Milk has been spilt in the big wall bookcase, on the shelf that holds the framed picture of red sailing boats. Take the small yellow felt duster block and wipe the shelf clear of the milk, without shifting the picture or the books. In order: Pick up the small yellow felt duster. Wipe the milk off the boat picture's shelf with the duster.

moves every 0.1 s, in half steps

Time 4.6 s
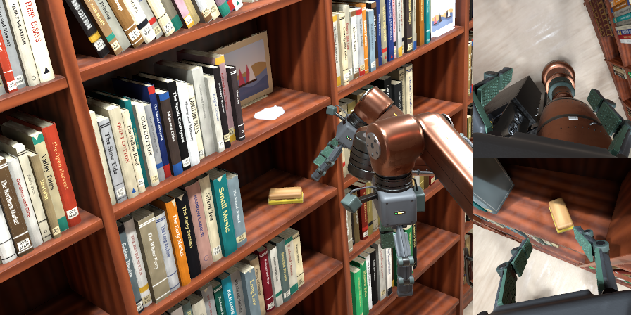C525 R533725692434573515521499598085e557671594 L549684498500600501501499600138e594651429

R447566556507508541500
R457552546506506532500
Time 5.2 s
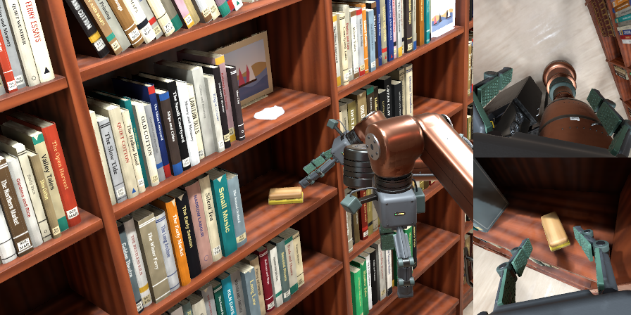C525 R526733699423560519524500597085e554681601 L549684497500600500501500600138e595651428

hold
R487512504500500502500
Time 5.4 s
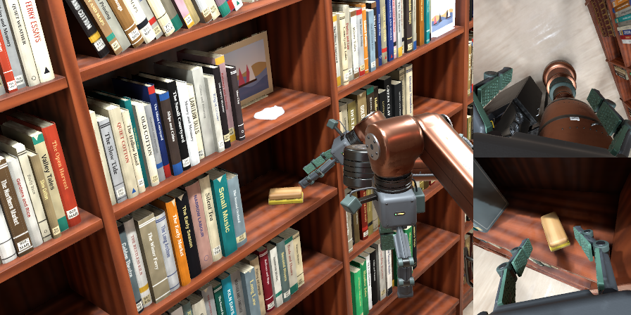C525 R526733699423560520525500597085e554681601 L549684497500600500501500600138e595651428

R473524507500500502497
R457536510
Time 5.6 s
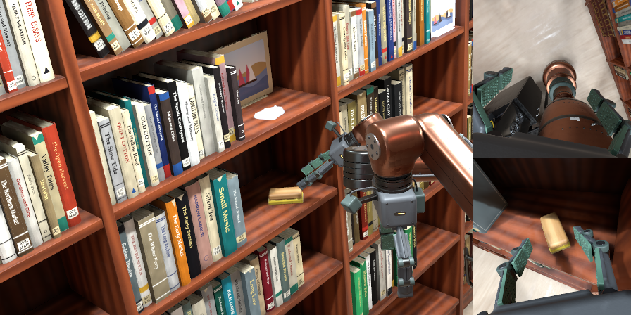C525 R523735700422560519524500597083e554682601 L549684497500600500501500600138e595651428

R450542513500500502495
R446544514
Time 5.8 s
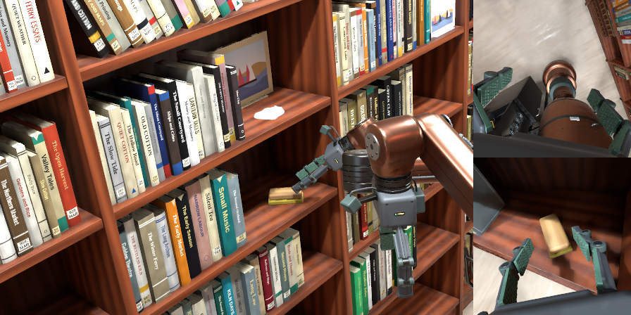C525 R519739701422559519524500597080e553684602 L549684497500600500501500600138e595651428

R448544513
R451540513
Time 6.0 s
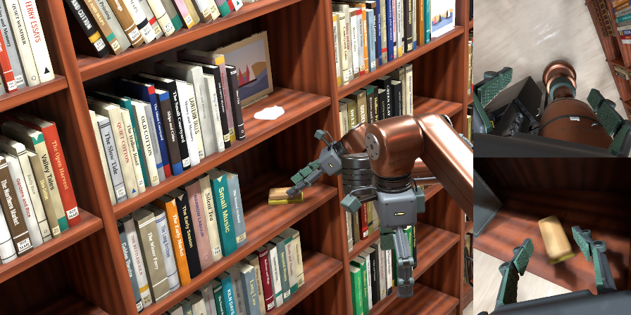C525 R515742702422559519524500597080e553687603 L549684497500600500501500600138e595651428

R459534511
R473522507
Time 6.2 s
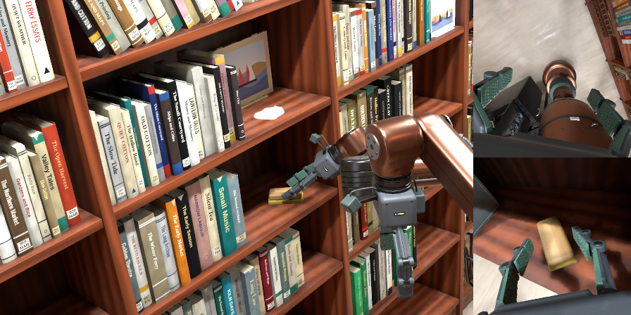C525 R511745703422559519524501597080e553689603 L549684497500600500501500600138e595651428

hold
hold
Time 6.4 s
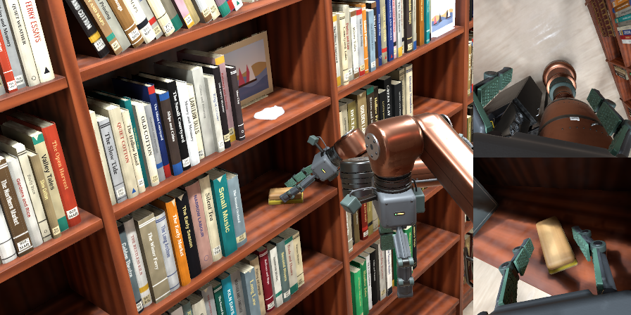C525 R510746703422559519524500597080e553690604 L549684497500600500501500600138e595651428

R500500500502500502460
R500498500502500500460
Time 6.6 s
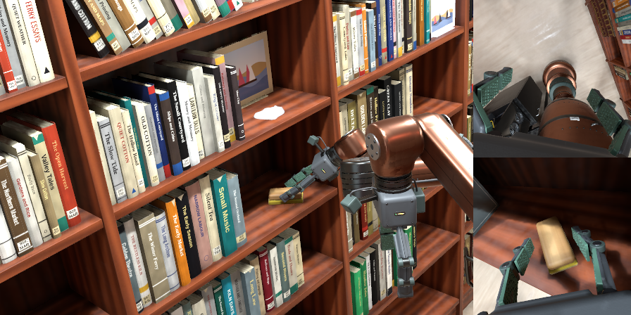C525 R510746703422559520524500597076e553690603 L549684497500600500501500600138e595651428

R500500500500500500460
R500498500500500500460
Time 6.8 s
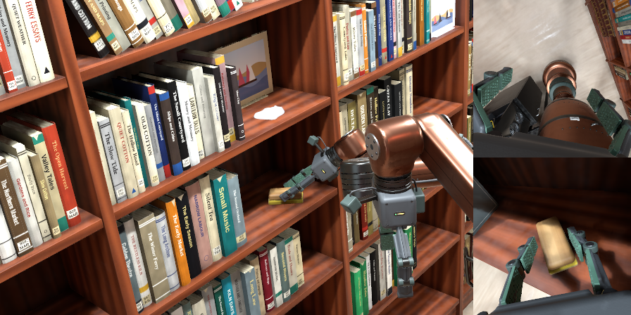C525 R510746703422559520524500597060e553690603 L549684497500600500501500600138e595651428

R502498500500500500460
R502500500500500500460
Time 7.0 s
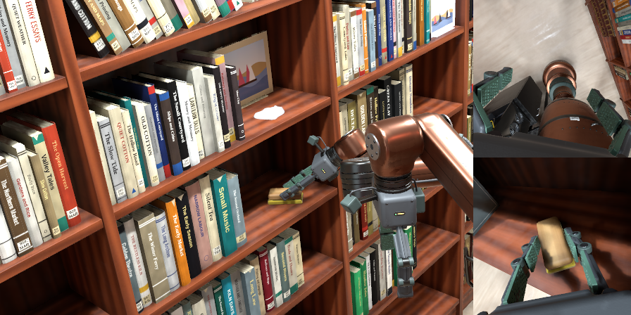C525 R510746703422559520524500597050e553690603 L549684497500600500501500600138e594651428

R502500500500500500490
R500500500500500500490
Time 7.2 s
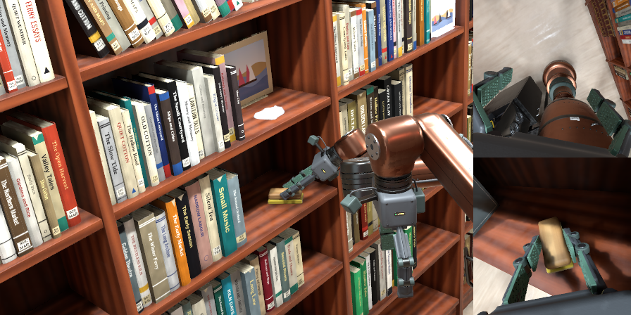C525 R510746703422559520524500597045e553690603 L549684497500600500501500600138e594651428

R500502502500500500490
R500502502500500500490
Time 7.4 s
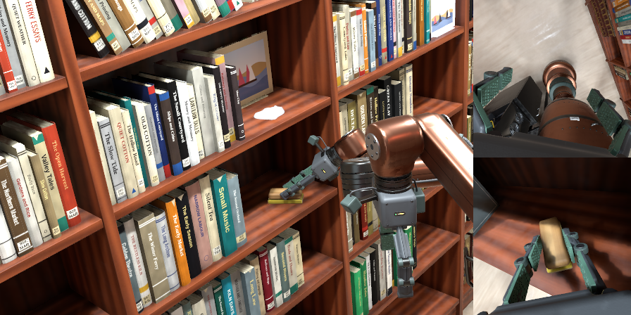C525 R510746703422559520524500597043e553690603 L549684497500600500501500600138e594651428

R500502502500500500490
R500502500500500500490
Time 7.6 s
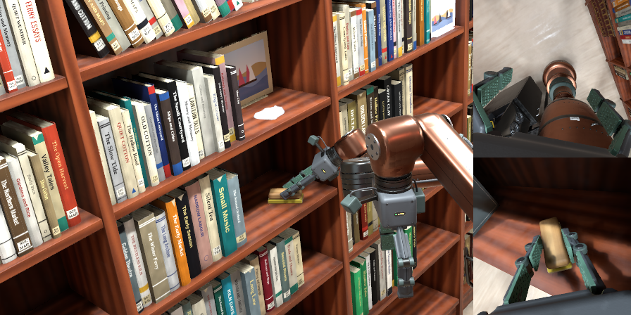C525 R510746703422559520524500597041e553690603 L549684497500600500501500600138e594651428

R500502500500500500490
hold
